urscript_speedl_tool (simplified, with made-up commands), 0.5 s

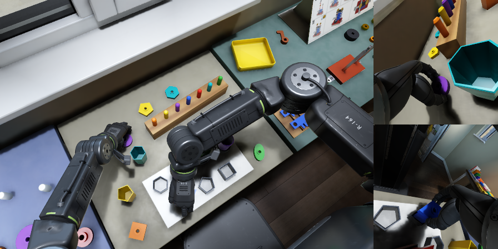R 31 675 53, 0 100 -1, 0 -1 -100, 38, tips 12 14 104, 21 65 105, 7 65 105, -9 36 47, -18 35 43. L -176 760 245, 0 100 0, -21 0 -98, 43, tips 12 -12 104, 20 -67 105, 5 -67 105, -8 -34 50, -18 -33 45. Base. Camera 1535, 4 93 37, 100 -5 0

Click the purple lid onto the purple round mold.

right: speedl(in_tool([-0.001, 0.001, -0.002, 0.00, 0.00, 0.00]), a=5)
right: rq_move(75)
right: set_thumb([0.000, -0.021, 0.000])
right: set_index([0.000, 0.017, 0.000])
right: set_middle([-0.002, 0.020, 0.000])
right: set_ring([0.000, -0.002, 0.007])
right: set_little([-0.001, -0.002, 0.005])
left: speedl(in_tool([-0.001, 0.000, 0.001, 0.00, 0.00, 0.00]), a=5)
left: rq_move(168)
left: set_thumb([0.006, -0.043, -0.016])
left: set_index([-0.002, 0.022, -0.003])
left: set_middle([0.001, 0.020, -0.006])
left: set_ring([-0.002, -0.003, -0.003])
left: set_little([-0.001, -0.002, 0.000])
set_base([0.000, 0.000, 0.000])
